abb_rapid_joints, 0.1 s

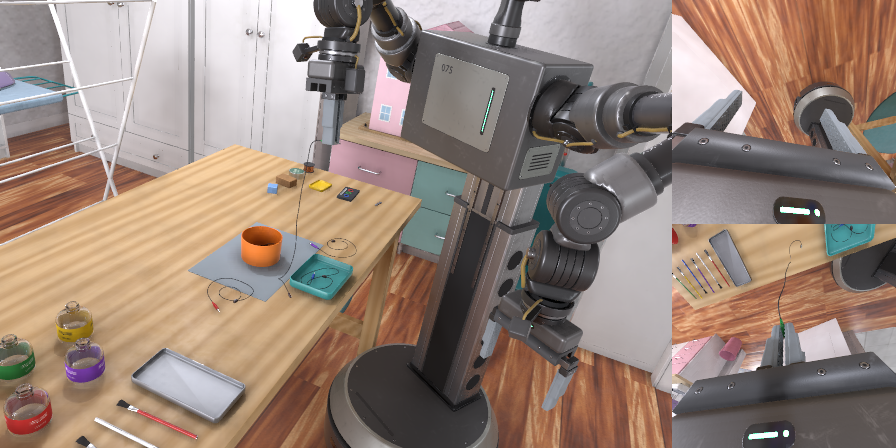R joints 127 -11 -110 67 -65 41 59, 547 97 419, 8 18 -98, -89 -42 -15, 5. L joints -49 124 17 115 -48 6 137, 413 479 160, 0 0 -100, 0 -100 0, 110. Torso joints 769. Base. Camera 1038 774 693, -55 -70 -46, -82 55 13
T_ROB_R: MoveAbsJ [126.5,-11.3,-109.7,66.5,-65.5,40.8,59.5], vmax, fine, tool0;
T_ROB_R: g_MoveTo 5.2;
T_ROB_L: MoveAbsJ [-48.9,124.4,16.9,114.9,-47.8,5.8,137.0], vmax, fine, tool0;
T_ROB_L: g_MoveTo 110.0;
Set_torso [769.3];
Set_base [0.0,0.0,0.0];

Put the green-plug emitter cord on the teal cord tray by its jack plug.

T_ROB_R: MoveAbsJ [130.7,-1.7,-104.2,85.5,-63.8,37.1,52.5], vmax, fine, tool0;
T_ROB_R: g_MoveTo 0.2;
T_ROB_L: MoveAbsJ [-48.9,124.4,16.9,114.9,-47.8,5.7,137.0], vmax, fine, tool0;
